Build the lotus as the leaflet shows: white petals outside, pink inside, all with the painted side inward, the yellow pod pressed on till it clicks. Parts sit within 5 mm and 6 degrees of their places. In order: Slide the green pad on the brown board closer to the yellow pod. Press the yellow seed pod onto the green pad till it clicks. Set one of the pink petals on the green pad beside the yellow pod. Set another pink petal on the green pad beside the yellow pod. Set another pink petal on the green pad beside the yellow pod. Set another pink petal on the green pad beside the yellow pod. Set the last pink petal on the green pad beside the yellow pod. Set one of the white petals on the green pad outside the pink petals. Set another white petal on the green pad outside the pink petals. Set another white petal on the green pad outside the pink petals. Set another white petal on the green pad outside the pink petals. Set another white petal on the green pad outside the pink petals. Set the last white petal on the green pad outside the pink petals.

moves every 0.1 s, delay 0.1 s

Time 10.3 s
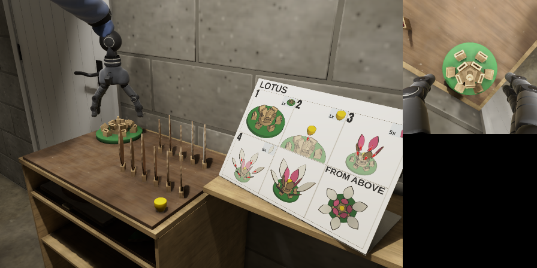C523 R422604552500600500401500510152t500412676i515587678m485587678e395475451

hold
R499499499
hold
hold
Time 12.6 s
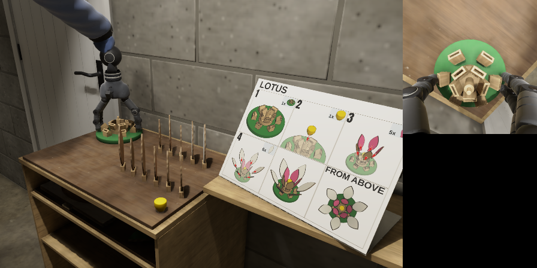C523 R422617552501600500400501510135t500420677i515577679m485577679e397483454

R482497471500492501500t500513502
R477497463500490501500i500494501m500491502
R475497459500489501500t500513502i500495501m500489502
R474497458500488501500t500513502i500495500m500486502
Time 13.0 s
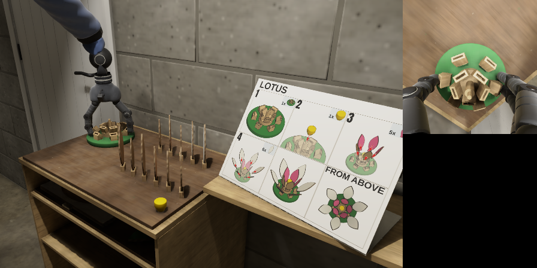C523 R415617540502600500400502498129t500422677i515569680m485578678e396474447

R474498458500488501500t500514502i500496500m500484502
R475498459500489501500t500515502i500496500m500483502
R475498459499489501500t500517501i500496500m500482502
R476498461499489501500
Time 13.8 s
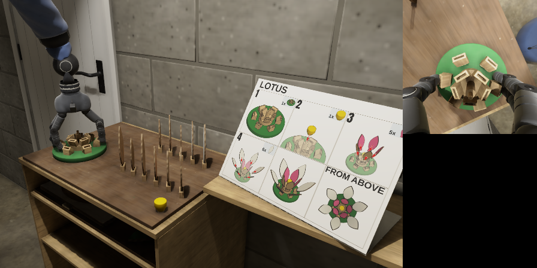C523 R397617511502600501405502469123t500424677i515561680m485579677e390454431

Rt500508501i500505499m500486502
Rt500508501i500504499m500487502
Rt500507501m500489502
R500497499t500503501i500499500m500496501
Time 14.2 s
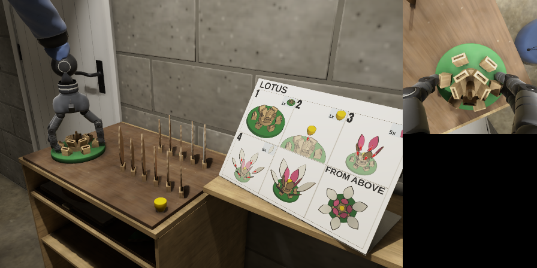C523 R397617511502600500405502468127t500423677i515566679m485579677e389454430

R500497499500500501500t500500501i500498501m500501500
Rt500499500i500500501m500502500
Rt500497500i500502501m500503500
Rt500496499i500504500m500503500
R499498499t500491500i500515500m500508501
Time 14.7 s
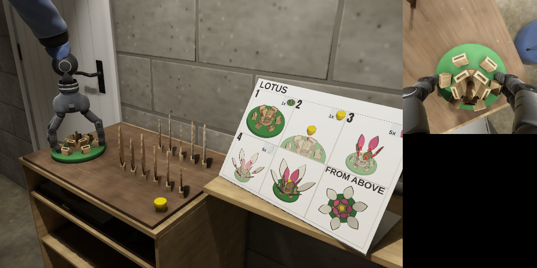C523 R397617511501600500405501468130t500421677i515566680m485582677e389453430

Rt500493500i500516499m500505501
Rt500496500i500513498m500500501
R500494500i500506498m500496500
R501488500m500497500
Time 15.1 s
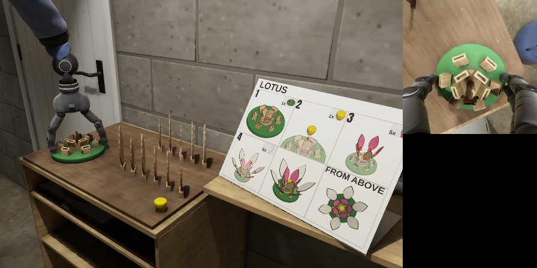C523 R397616511501600500405501468149t500413677i515583679m485587678e389453430

R501480499
R500473498t500505500i500498500m500497500
R501472493500502499500t500513500i500489500m500488500
R502475486499503499500i500489500m500488500
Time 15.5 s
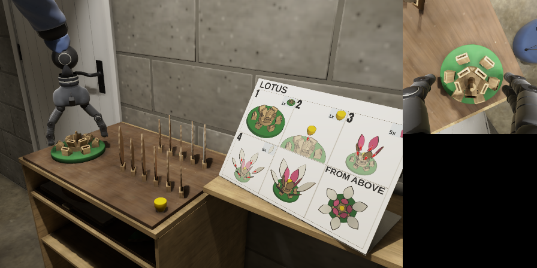C523 R398609511501600500405501468147t500414677i515584678m485584678e387449427

R506478475499506497500t500509500i500490500m500488500
R510479465499509496500t500505500i500490500m500488500
R514481458499510495500t500504500i500489500m500488500
R518483454499510495500t500505500i500489500m500488500
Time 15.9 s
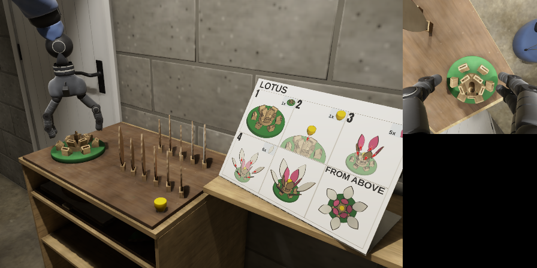C523 R400600502505600499403505476119t500427677i515570679m485569678e382440419

R521487454499509496500t500507500i500489500m500488500
R523490455500509497500t500509500i500489500m500488500
R526492455500509497500t500509500i500489500m500488500
R528493456500508497500t500509500i500489500m500488500
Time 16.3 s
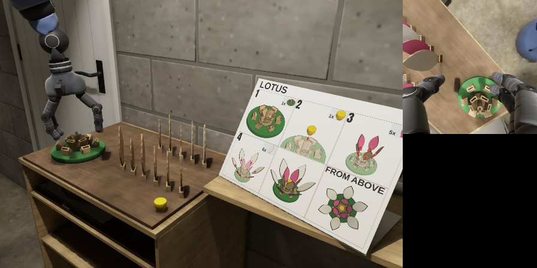C523 R409595483511599498401510490097t500435677i515556679m485554678e376433407

R530493458500506497500t500509500i500488500m500488500
R532494459500506498500t500509500i500488500m500488500
R533496461500505499500t500509500i500488500m500488500
R535498463500505499500t500511500i500488500m500495500
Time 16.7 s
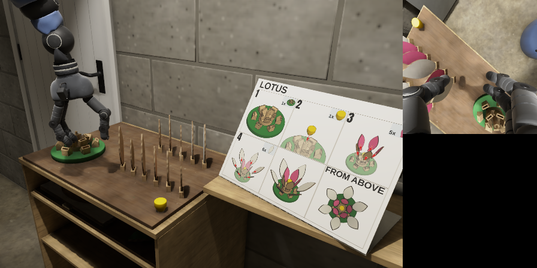C523 R424593463514599497401514501069t500448677i515541679m485538678e371430395

R537499464500504500500t500512500i500494500m500495500
R538500466500503501500t500512500i500495500m500497500
R540501467500502501500t500512500m500497500
R541503469501501501500t500503499i500495499m500496499
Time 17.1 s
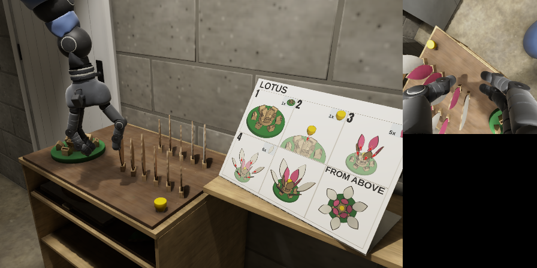C523 R440593448512599497401512507047t500462677i515532679m485531678e372432390

R542505471501501502500t500503500i500499500m500499500
R543506473501500503500t500504499i500497499m500497499
R543509476500499503500t500510498i500494498m500494499
R543512478500498504500t500502500i500501500m500501500
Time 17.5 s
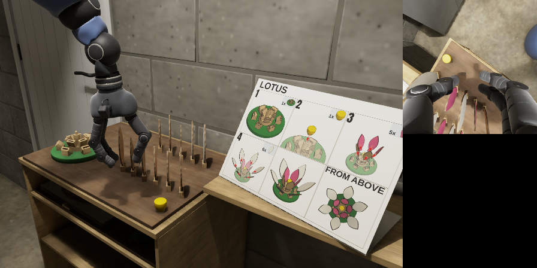C523 R459596436507600498401508507038t500468676i515528678m485528677e377439390

R540516482501498504500
R535518486501498503500m500504501
R525521491501498502500
R515521495500498501500
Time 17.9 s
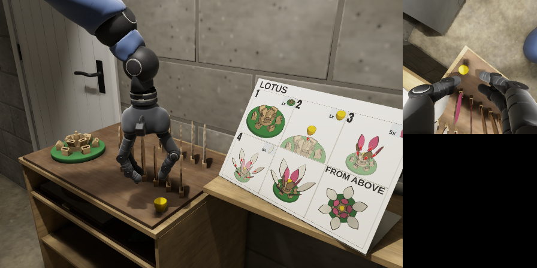C523 R474603429501600500400501505038t500469676i515529678m485529678e384448394

R507518498
R502513500
R499506501
hold
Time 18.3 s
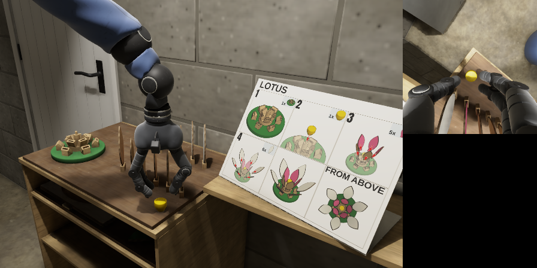C523 R478611427500600500400500503039t500469676i515530678m485530678e389455397

hold
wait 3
R499499501
R499499502
hold
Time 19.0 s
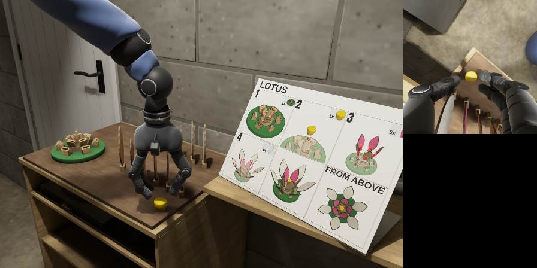C523 R478611427500600500400500503039t500469676i515530678m485530678e389456397

hold
hold
R499508501
R498517502
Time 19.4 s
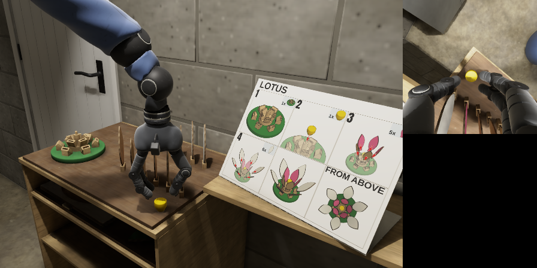C523 R478613428500600500400500503039t500469676i515530678m485530678e389457397

R498521502
R498517501t500504500i500496500m500496500
R498510500t500512500i500488500m500488500
Ri500488500m500488500
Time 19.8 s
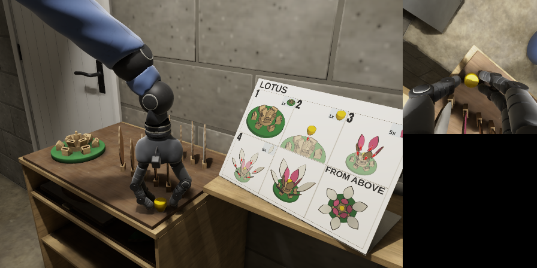C523 R478621428500600500400500503030t500473677i515526678m485526678e392461398

Rt500501500i500499500m500499500
R499498501t500503498i500498498m500498498
Rt500509496i500494497m500494497
Rt500513495i500491497m500490497
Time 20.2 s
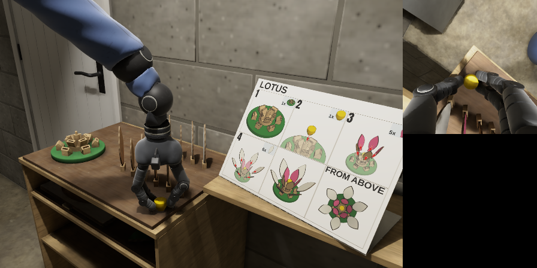C523 R478620428500600500400500503023t500476676i515522678m485522678e392461398

R499497500
R499490500
R497481501t500510497
R491475505500501500500
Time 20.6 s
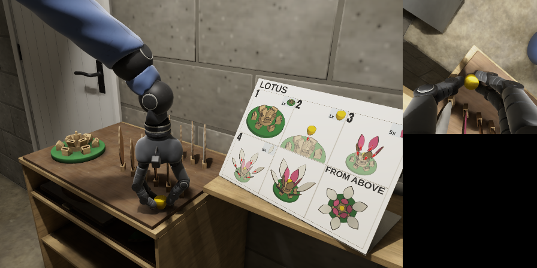C523 R478618428500600500400500503020t500478675i515521677m485522678e391461398

R483474510499502500500
R471476520498503500500
R459479530497504500500
R451482538497504500500
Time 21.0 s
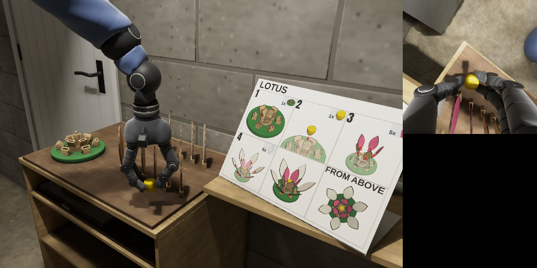C523 R469609434501600498400501506020t500478676i515521677m485521678e387452397

R450484541498504500500
R450486544498503501500e496492508
R452487544499502501500
R452488546
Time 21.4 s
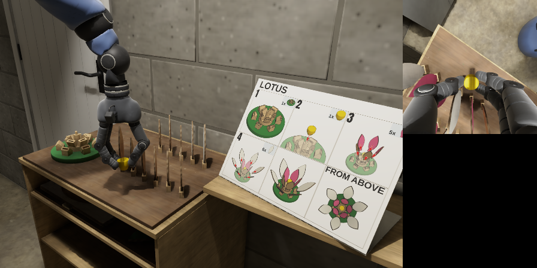C523 R449602451502600494401502511020t500478676i515521677m485521678e382443398

R452488546500501501500
R453489547
R454489548500500501500
R456490549501499501500
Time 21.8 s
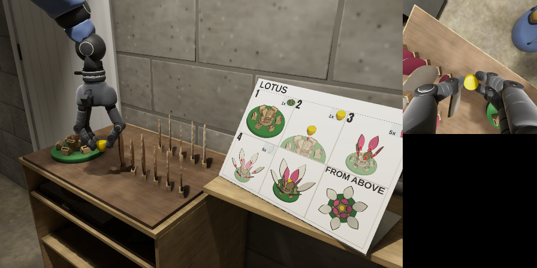C523 R429598471502600494401502512020t500478676i515521677m485521678e380440402

R457491550501498501500
R457491550502497501500
R458492551502497501500
R462494549503497501500
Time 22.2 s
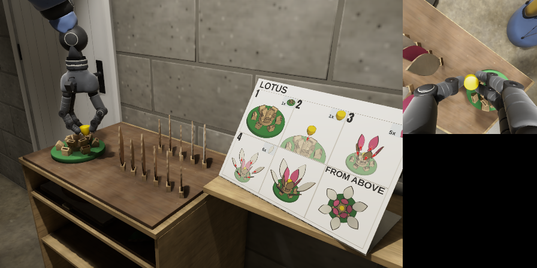C523 R411594492502600496400502509020t500478676i515521677m485521678e381440410

R465497546503496501500
R473501537503496501500
R479506528502497501500
R489510515
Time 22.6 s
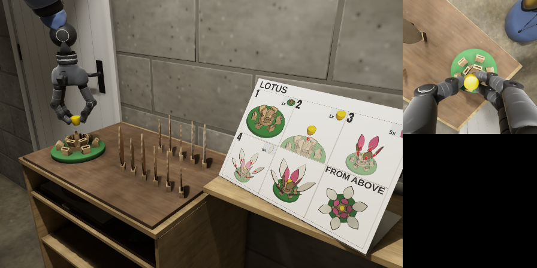C523 R398595511501600499400501503020t500478676i515521677m485521678e385446420

R495512506501499500500
hold
R499502499
hold
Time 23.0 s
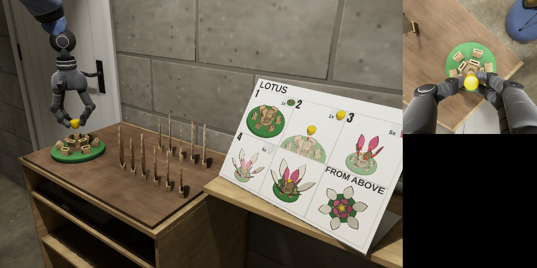C523 R396599513501600500400501503020t500478676i515521677m485521678e387448423

hold
hold
R499498498
R499498497
hold
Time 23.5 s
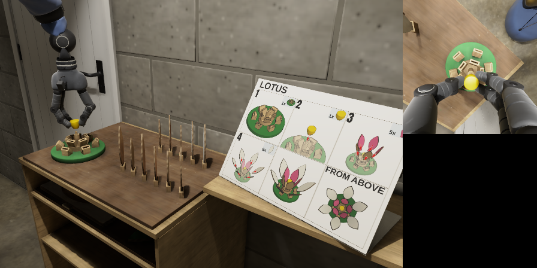C523 R396599513501600500400501503020t500478676i515521677m485521678e387449422

R500498498
hold
hold
hold
R499500498500500501500
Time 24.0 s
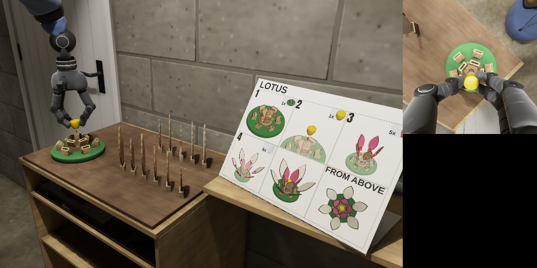C523 R397599513501600500400501503020t500478676i515521677m485521678e387448422

R499503497
R499503497
R499502498
R499501499
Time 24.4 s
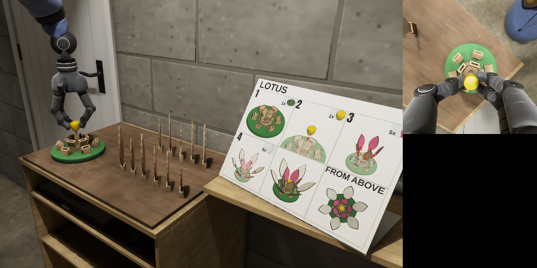C523 R397600512500600500400500503020t500478676i515521677m485521678e387449422

R499502499
R499502499
R499503499
R499503499
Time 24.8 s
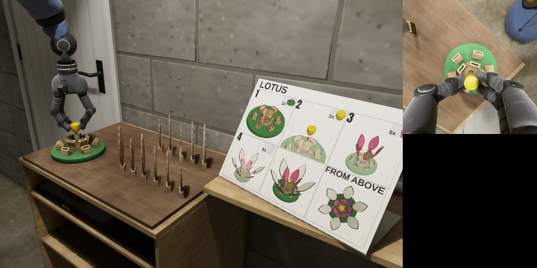C523 R397602512500600500400500503020t500478676i515521677m485521678e388450423

R499504499
R500503499
R499503499
hold
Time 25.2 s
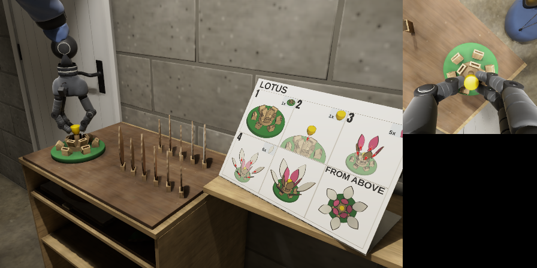C523 R397604512500600500400500503020t500478676i515521677m485522678e388451423

R499500498
hold
Rm500490496
hold
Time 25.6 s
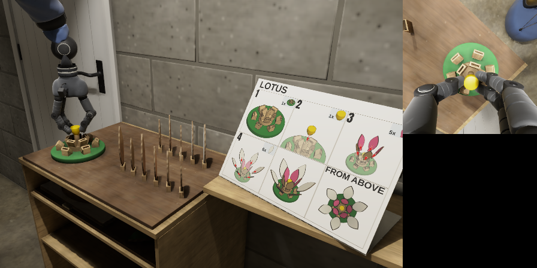C523 R397604512500600500400500503020t500478676i515521677m485521678e389451423

hold
R499497499
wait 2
Rt500509497i500495499m500493498
Rt500503499i500498499m500497499
Rt500499500i500501500m500501500
R500497498t500498500i500502500m500502500
Rt500497500i500503500m500503500
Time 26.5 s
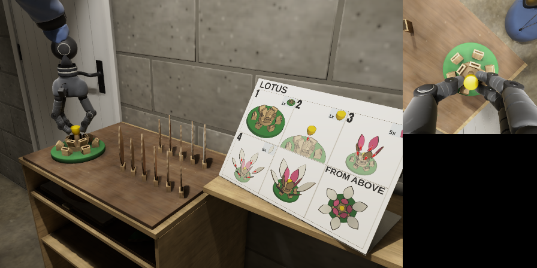C523 R396604512500600500400500503023t500476676i515522677m485523678e389451423

Rt500496500i500504500m500503500
R499498499t500494500i500506500m500505500
R499495499m500506500
R499487499m500503500
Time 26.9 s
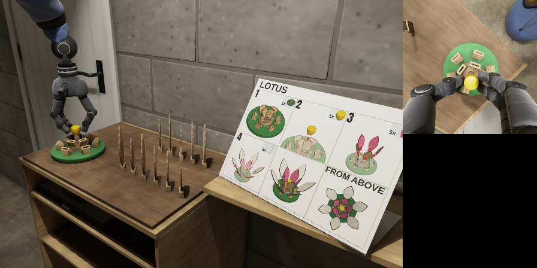C523 R397604512500600500400500503033t500471676i515527678m485527678e388451423

R500478498
R503471495499499500500
R510468489499497501500t500505500i500495500m500495500
R522469478500494501500t500511500i500489500m500489500
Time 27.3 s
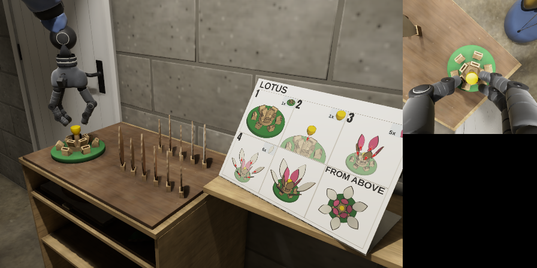C523 R398595511500600499400500501037t500470676i515529678m485530678e386447421

R535473467500492501500m500489500
R543479459499491501500t500502500i500498500m500498500
R548483457499491501500t500501500i500500501m500499500
R550487457499492501500t500502500i500499500m500499500
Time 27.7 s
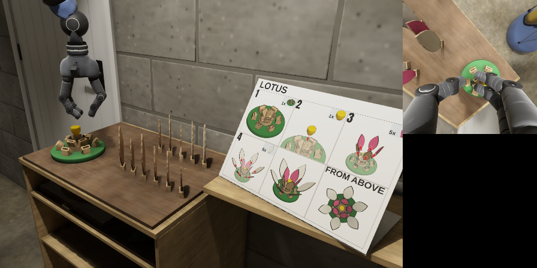C523 R413585497498600498401498490020t500478676i515520678m485521678e380438412

R550490458500493501500t500508498i500494499m500494499
R551492458500493501500t500501500i500499500m500499500
R552495459500494501500t500501500i500498500m500499500
R553497460500496501500t500498501i500500501
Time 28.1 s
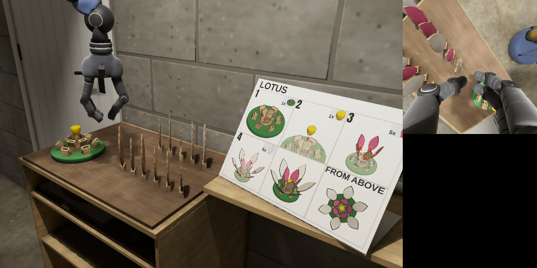C523 R435581480495600498402495479013t500482676i515518678m485518678e376434406

R554500461500497501500
R555502462
R556506465500500500500
R554509469500502500500
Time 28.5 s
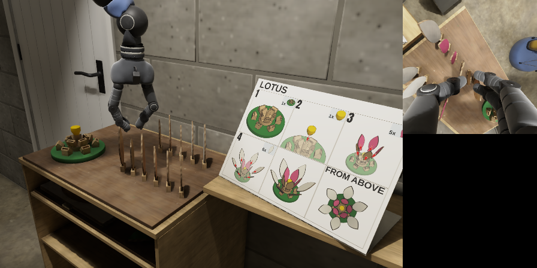C523 R459582463493600499403493475014t500481676i515518679m485518678e379437407

R551513472500503500500
R541516479500504499500
R529518487500505499500
R514517494
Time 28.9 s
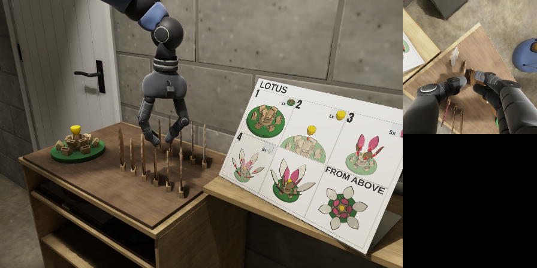C523 R479589453491600499402491480014t500481676i515517679m485518678e386448412

R503514498
R498507500
hold
hold
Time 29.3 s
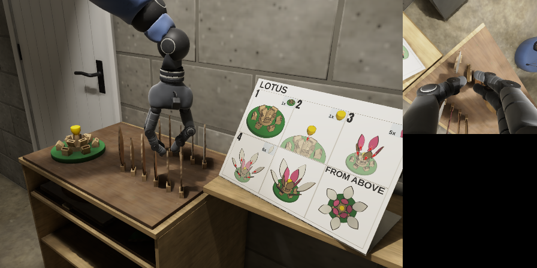C523 R481594452492600499402492482014t500481676i515517679m485518678e389453412

hold
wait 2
R499499501
hold
R498498501
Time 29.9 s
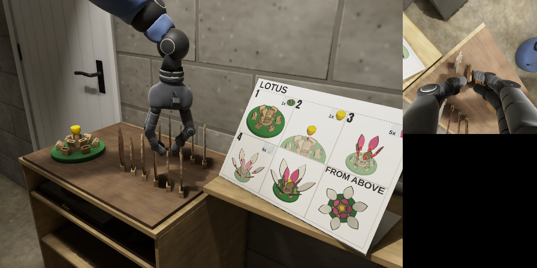C523 R481594452492600499402492482014t500481676i515517679m485518678e389453412

hold
hold
R498505500
R498511501500501499500
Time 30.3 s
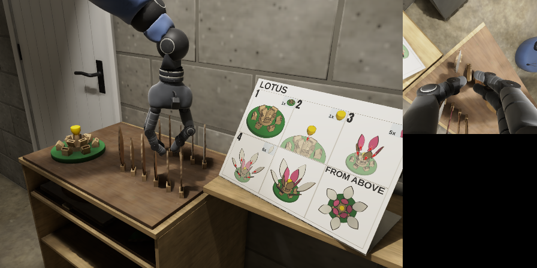C523 R481594452492600499402492482014t500481676i515517679m485518678e389453412

R498515501
R498515500t500504500i500495499m500497500
R498513499i500494499m500496500
R498509499t500505500
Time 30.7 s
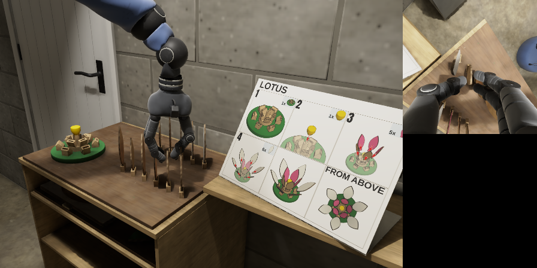C523 R480600453493600499402493482012t500482676i515517678m485518678e391456412

R498504499t500505500i500495500m500496500
Ri500496500m500496500
Rt500499500i500501500m500496500
Rm500496501
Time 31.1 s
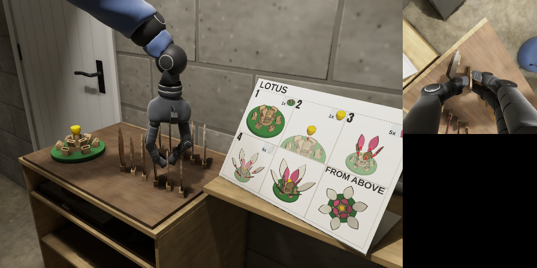C523 R480603452493600499402493483003t500487677i515512679m485512678e392458412

Rm500496500
Rt500502500i500499500m500501500
R499497500t500511496i500491497m500494497
R499490500t500520491i500484494m500487494
